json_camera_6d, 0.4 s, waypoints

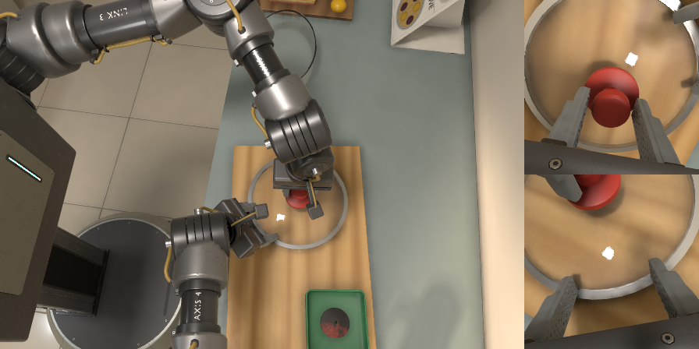R -1 103 898, 49 -1 87, 57 76 -31, 72. L 78 36 881, 1 37 93, -100 -3 3, 43. Base. Camera 909, -1 -37 -93
{"right": {"position": [-0.001, 0.103, 0.898], "rotation": [0.660, -0.648, -0.380, 0.569, 0.761, -0.311], "gripper": 0.072}, "left": {"position": [0.078, 0.036, 0.881], "rotation": [-0.043, 0.929, -0.369, -0.999, -0.034, 0.029], "gripper": 0.043}, "base": [0.000, 0.000, 0.000]}

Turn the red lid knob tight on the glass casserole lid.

{"right": {"position": [0.000, 0.106, 0.905], "rotation": [0.671, -0.644, -0.368, 0.562, 0.765, -0.314], "gripper": 0.072}, "left": {"position": [0.080, 0.035, 0.881], "rotation": [0.583, 0.752, -0.306, -0.812, 0.545, -0.208], "gripper": 0.018}, "base": [0.000, 0.000, 0.000]}
